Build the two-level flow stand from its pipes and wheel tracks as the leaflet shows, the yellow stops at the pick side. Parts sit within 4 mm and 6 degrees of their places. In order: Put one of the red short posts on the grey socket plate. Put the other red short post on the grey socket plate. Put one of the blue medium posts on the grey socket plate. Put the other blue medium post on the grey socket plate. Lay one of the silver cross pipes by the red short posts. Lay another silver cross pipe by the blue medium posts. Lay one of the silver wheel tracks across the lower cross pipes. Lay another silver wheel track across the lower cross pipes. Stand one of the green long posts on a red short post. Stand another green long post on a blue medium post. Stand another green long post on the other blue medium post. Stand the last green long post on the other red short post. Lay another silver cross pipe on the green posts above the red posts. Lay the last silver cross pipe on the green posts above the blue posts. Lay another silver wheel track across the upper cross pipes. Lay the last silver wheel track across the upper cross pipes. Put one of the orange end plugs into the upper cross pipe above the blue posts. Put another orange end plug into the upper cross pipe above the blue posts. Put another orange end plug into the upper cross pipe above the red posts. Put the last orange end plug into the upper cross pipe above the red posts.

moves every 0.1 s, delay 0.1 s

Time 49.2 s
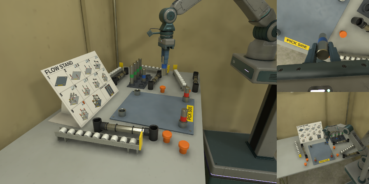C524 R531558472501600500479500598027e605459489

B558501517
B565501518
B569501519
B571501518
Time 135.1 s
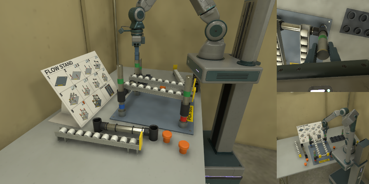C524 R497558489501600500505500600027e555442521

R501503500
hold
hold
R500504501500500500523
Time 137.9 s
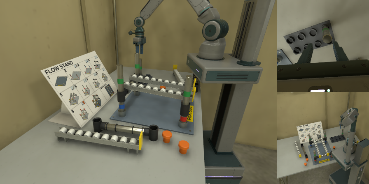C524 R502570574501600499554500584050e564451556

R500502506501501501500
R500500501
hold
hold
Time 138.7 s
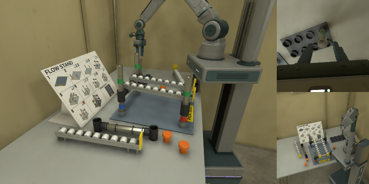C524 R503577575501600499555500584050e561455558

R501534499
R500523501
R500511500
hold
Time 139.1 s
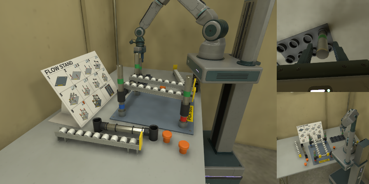C524 R503588575501600499554500584050e556461560

hold
R500499500500500500460
R500500500500500500460
R500500500500500500460
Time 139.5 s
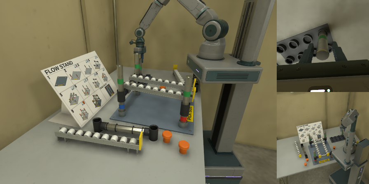C524 R503587575501600499554500584027e556461560

R500500500500500500490
R500500500500500500490
R500500500500500500490
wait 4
R500493500
R500483500
R500465500e517481495
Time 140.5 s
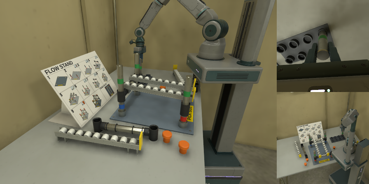C524 R503585575501600499554500584027e557459559

R500451500e523475492
R500443500
R500445499
R500458499
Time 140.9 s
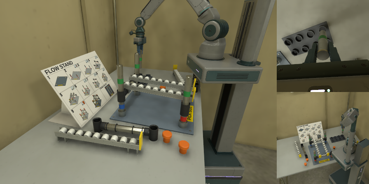C524 R503564575500600499554500584027e567448555

R500473500
R500488501
hold
hold
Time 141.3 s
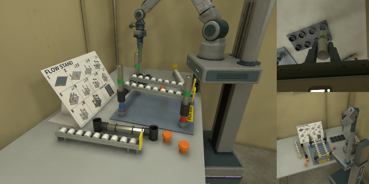C524 R503557575501600499554500584027e569445552

hold
B497500500
R500499500 B489500498
B478500495
B465500491
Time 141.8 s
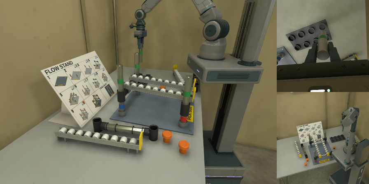C524 R507557575501600499554500584027e573446552

B454501487
B444501485
B437501484
B432501486
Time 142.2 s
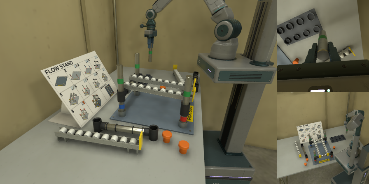C524 R530557579501600499557500582027e596445554

B429501484
B429501484
B430501484
B435501485
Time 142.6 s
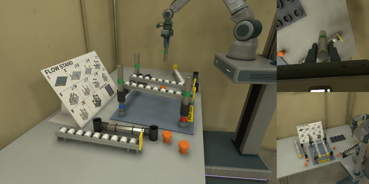C524 R562557581500600499561500579027e626445554

B441501487
B449501490
B459501492
B471500494
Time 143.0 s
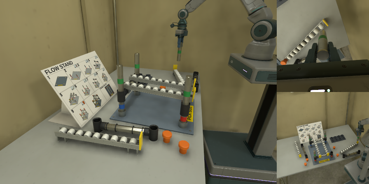C524 R586557583500600499564500577027e649445553

B483500497
hold
hold
hold
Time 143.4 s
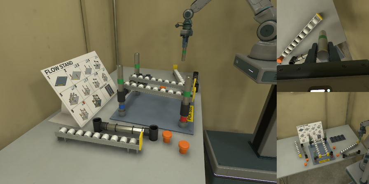C524 R591557583500600499564500577027e654445552

R499499494500499500500 B499500500
R498498486500498500500
R495498472500496500500
R492497460500494500500
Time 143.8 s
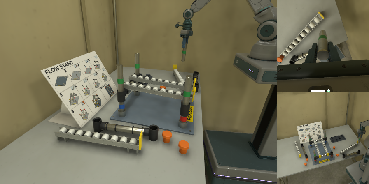C524 R590557577500600499562500578027e653444550

R489496447500491500500
R489495438500490500500
R488496434500490500500
R488496433500490500500e493493477
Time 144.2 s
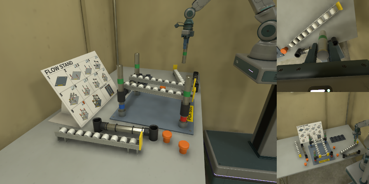C524 R585555554500600500552500586027e651440540

R488496434499490500500
R488495434499489500500
R487495434500489500500
R487496434500489500500
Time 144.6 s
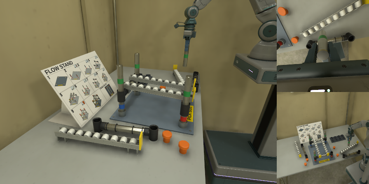C524 R580554528501600500538500592027e647438531

R488496434500490500500
R488496434499490501500
R488496434500490501500e483504480
R487495434500489500500
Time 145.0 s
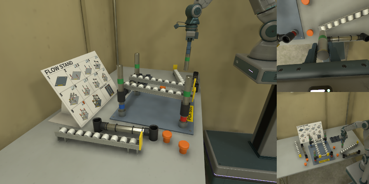C524 R575552502500600500525500597027e641439522

R487495434500489500500
R488496435499490500500
R490496441500491500500
R491496451500492500500
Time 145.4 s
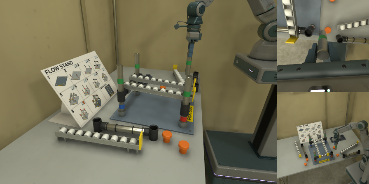C524 R570551476500600500511500599027e633442512

R494497466
R496499479499497501500
R498499491
hold
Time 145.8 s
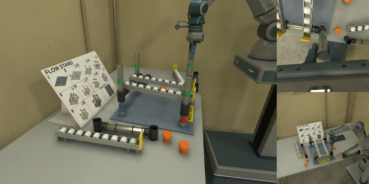C524 R568550466500600500505500600027e629444508

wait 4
R500499501
hold
hold
hold
R501506500500499499500
R502513500e492507502
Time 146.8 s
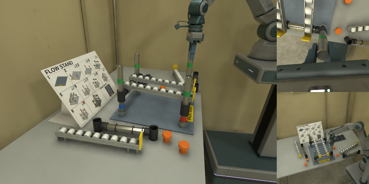C524 R568550466500600500506500600027e629444508

R502519500e490509502
R501520500
R501520500
R501521500
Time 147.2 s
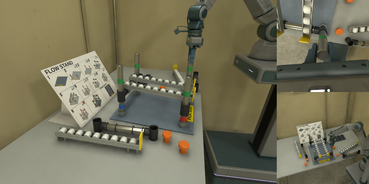C524 R568558466501600500505500600027e625448508

R501517500
R500512500
R500506501
hold
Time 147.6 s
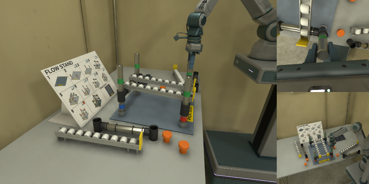C524 R569563466501600500505500600027e623450508

hold
R500504501501500499523
hold
R500504500500500500500
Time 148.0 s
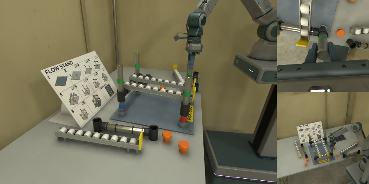C524 R569564466501600500505500600047e623450507

hold
R501495500
R500489500
R500478500
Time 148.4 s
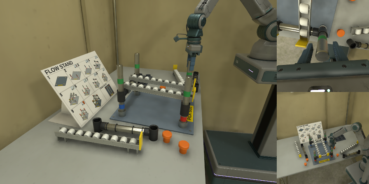C524 R569564466501600500505500600050e624449508

R500466501
R502463504500503500500
R505469510500508500500
R511482521500516500504
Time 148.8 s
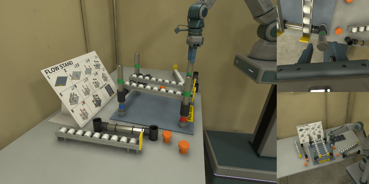C524 R569551467501600500507500600050e631443509

R516496533500525500500
R521509543500532500500e521487510
R524519549500537500500e518490511
R526525552500540500500e515492510
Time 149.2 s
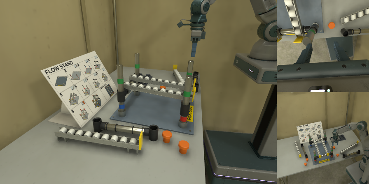C524 R576551481500600500542500591054e639438512

R527528553500541500500
R527529553500541500500
R526530553500540500500
R526531553500540500500
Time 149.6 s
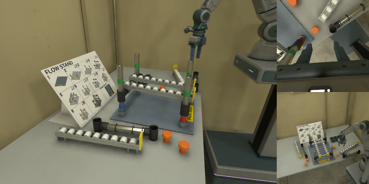C524 R587562502500600500584500553054e643436516

R527532553500540500500
R526534551500540500500
R524536548501537500500
R521538541501532500500
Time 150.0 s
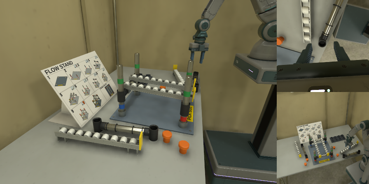C524 R597575522500600499600500501054e639440521

R517538532501524500500
R510533521500516500500
R505525511500508500500
R502515504
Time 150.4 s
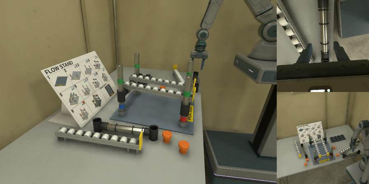C524 R603589533500600500595499470054e630448527

hold
hold
hold
hold
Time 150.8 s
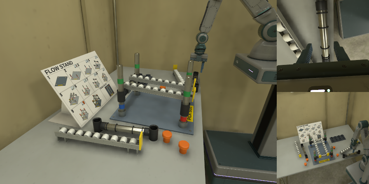C524 R604592534500600500595500469054e629449527

R500506499
R501514498
R502527497
R503536498
